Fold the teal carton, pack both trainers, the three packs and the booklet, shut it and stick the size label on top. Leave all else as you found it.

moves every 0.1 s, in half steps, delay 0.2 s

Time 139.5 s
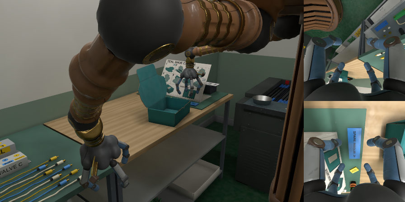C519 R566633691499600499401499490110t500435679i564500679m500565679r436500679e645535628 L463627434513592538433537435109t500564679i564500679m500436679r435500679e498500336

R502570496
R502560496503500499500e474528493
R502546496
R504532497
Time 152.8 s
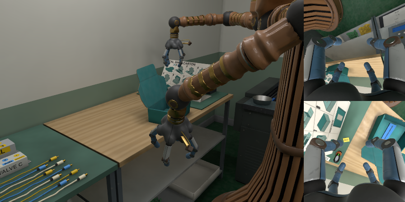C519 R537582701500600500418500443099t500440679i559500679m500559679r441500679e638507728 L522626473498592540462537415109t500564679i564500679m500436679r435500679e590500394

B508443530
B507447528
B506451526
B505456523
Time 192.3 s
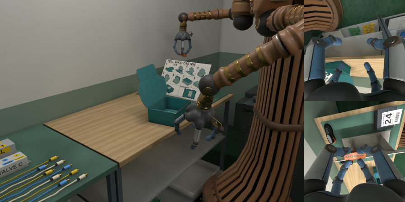C519 R563575779500600501493501400036t500473678i525498677m498529677r469503677e667498782 L546626504490592538481536409109t500564679i564500679m500436679r435500679e629500441

R503498381498490499500t499509496e470496504
R505500382497490501500t499509496e466500504
R502500383497492501500t499509496e454500505
R500502386497492501500t499509496e445498504
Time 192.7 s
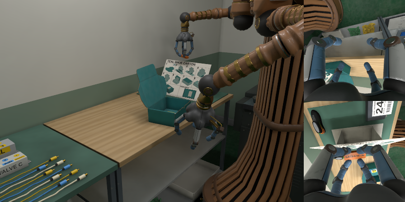C519 R563575753500600501500501400036t500473678i525498677m498529677r469503677e663496783 L546626504490592538481536409109t500564679i564500679m500436679r435500679e629500441

R495508388498490499500t499509496e428502507
R490516392498492499500t499509495e417508505
R482524395497494501500t499509495e404516500
R476532398497494501500t499509496i493509497e392524494
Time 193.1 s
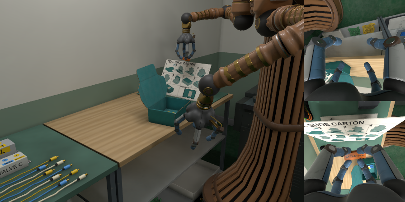C519 R562576728500600501506501400036t500473678i525498677m498529677r469503677e651495784 L546626504490592538481536409109t500564679i564500679m500436679r435500679e629500441

R471536402498494499500t499509496e381528488
R469542406498494499500t499509496e381532481
R467542405497494501500t499509495e381534472
R466542407497494501500t499509495e386540468
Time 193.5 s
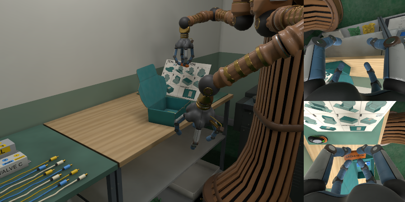C519 R556584706501600501511501401036t500473678i525498677m498529677r470503677e628499783 L546626504490592538481536409109t500564679i564500679m500436679r435500679e629500441

R465542408499494502500t499509495e386538459 Le496500500
R468544408499494502500t499509496e387538452
R468544408499494502500t499509496
R465542408499494502500t499509496
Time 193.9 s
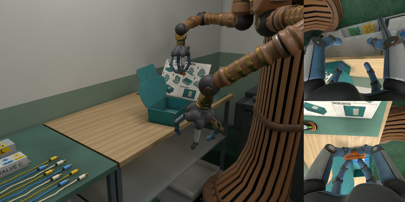C519 R548594685501600501515500401036t500473677i525498677m498529677r470503677e601507775 L546626504490592538481536409109t500564679i564500679m500436679r435500679e629499441

R465542408499494502500t499509496
R467542409499494502500t499509496e413538430
R467542409499494502500t499509496e418538424
R467544409499494502500t499509495e425540421
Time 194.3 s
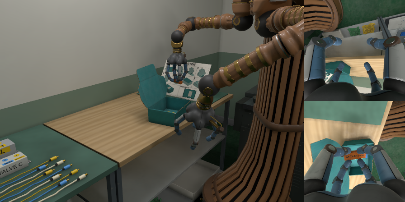C519 R540604664501600501520501402036t500473678i525498677m498529677r470503677e578516762 L546626504490592538481536409109t500564679i564500679m500436679r435500679e629500441

R465544408497494501500t499509495e432538420
R466542411497494501500t499509495e439534419
R469542419498494504500t499509496i492510496e449534422
R480546444t499509496e468534442
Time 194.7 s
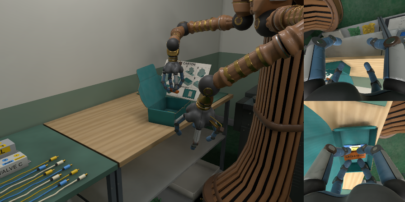C519 R532614643501600500524500403036t500473677i525498677m498529677r470503677e561524744 L546627504490592538481536409109t500564679i564500679m500436679r435500679e629499441

R490552472t499509496
R497560494t499509496
R501568503t499509496
R503570504t499509496
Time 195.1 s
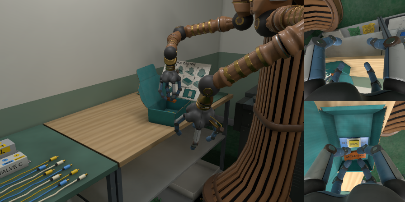C519 R527626632501600500526500403036t500473678i525498677m498529677r470503677e553532731 L546627503490592538481536409109t500564679i564500679m500436679r435500679e629499441

R503566504t499509496e504532488
R501552503t499509496
R502536501t499507497i494504497m504494498r509492496
R504518502t500502499i498502499m502498499r503497499
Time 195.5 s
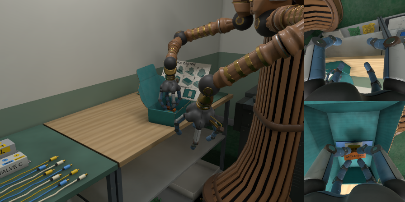C519 R527641632500600500526500403037t500473678i525498677m498529677r470503677e554540728 L546626504490592538481536409109t500564679i564500679m500436679r435500679e629499441

Rt500499500i501500500m500501500r499500500
Rt500499500i502500500m500502500r499500500
Rt500498499i503500500m501503500r499499499
R502500501t500498500i504501501m501504501r498499500
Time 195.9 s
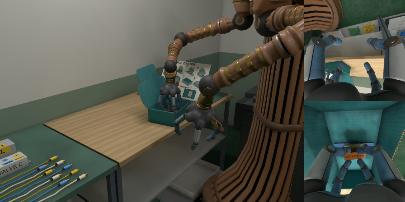C519 R527644632500600500526500403038t500471678i525498677m498529677r468504678e555543728 L546626504490592538481536409109t500564679i564500679m500436679r435500679e629499441

Rt500496500i505501501m501505501r496499500
Rt500496500m501505500
Rt500498500m500502500
Rt500498500i504501500m501501500r500498500
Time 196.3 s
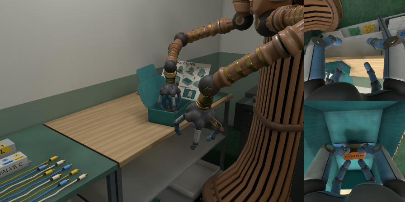C519 R527645632500600500526500403046t500468678i530498677m498534677r465504678e555543728 L546627504490592538481536409109t500564679i564500679m500436679r435500679e629499441

R501494503t500498501i505501501m501500502r501497501
R501474503m501501501r500497501
R502448501t500498501i503501501m501501501
R502422501
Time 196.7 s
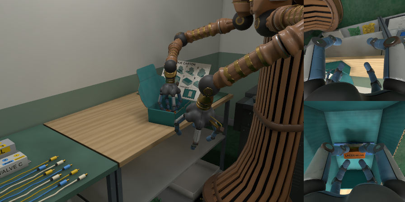C519 R527643632500600500526500403051t500465678i534499678m499536678r464501678e555543728 L546626504490592538481536409109t500564679i564500679m500436679r435500679e629499441

R504408502500502500500t500498500i502501500m500502500r498500500e489448508
R505420503501518498500t500498500
R507442499501536498500t500498500i503500500m500503500r498500500
R512458495500552500500t500497500i503500500m500503500r497500500
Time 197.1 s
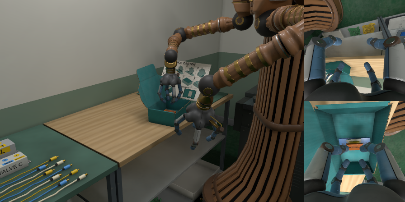C519 R527626632499600500524500403054t500463679i537500678m500537678r463500679e554534730 L546626504490592538481536409109t500564679i564500679m500436679r435500679e629499441

R515466494500562500500i503500500e499504497
R517470493501564498500t500496500i504500500m500504500r496500500
R515472492500564500500
R516474495500566500500t500496500i504500500m500504500r496500500
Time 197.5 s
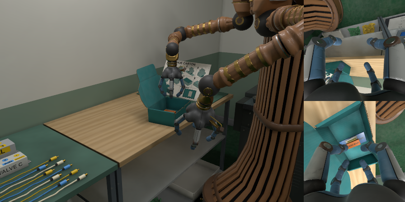C519 R530617631499600500482500402060t500460679i540500678m500540678r460500679e554533731 L546626504490592538481536409109t500564679i564500679m500436679r435500679e629499441

R515476497500560500500e500510496
R510486499498536499500
R504494500498512499500
hold
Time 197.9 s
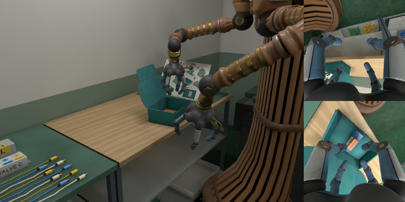C519 R533612629499600500441500420069t500455679i544500678m500544679r456500679e554536731 L546626504490592538481536409109t500564679i564500679m500436679r435500679e629499441

R502500501
hold
hold
R503500504
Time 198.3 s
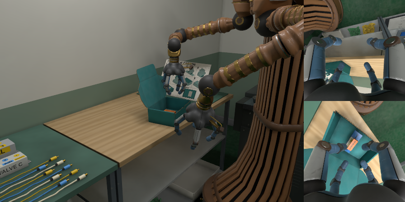C519 R533612629500600500439500421069t500455679i544500678m500544679r455500679e555536731 L546626504490592538481536409109t500564679i564500679m500436679r435500679e629499441

R502500505
hold
hold
hold
R509480541500508500500t500499500i502500500m500502500r499500500
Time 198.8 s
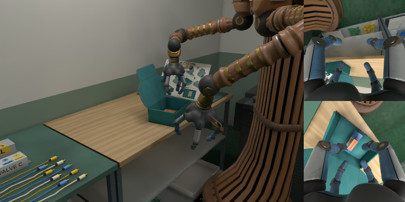C519 R533612629500600500439500421069t500455679i544500678m500544679r455500679e555536732 L546626504490592538481536409109t500564679i564500679m500436679r435500679e629499441

R518462580500514500500t500498500i503500500m500503500r498500500
R522454598500518500500e555472580
R522454598500518500500t500498500i502500500m500502500r497500500e558470577
R519454595500518500500e563474573
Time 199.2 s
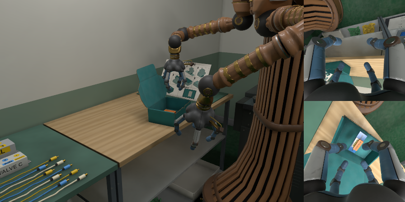C519 R535607640500600500433500425072t500454679i546500679m500546679r454500679e560534739 L546627503490592538481536409109t500564679i564500679m500436679r435500679e629499441

R518456592501518498500t500498500i502500500m500502500r497500500e564474567
R519456595501516498500t500498500e569470562
R519456595503516499500t500497500i502500500m500503500r498500500e573470562
R521456596501518498500t500498500i502500500m500502500e579474559
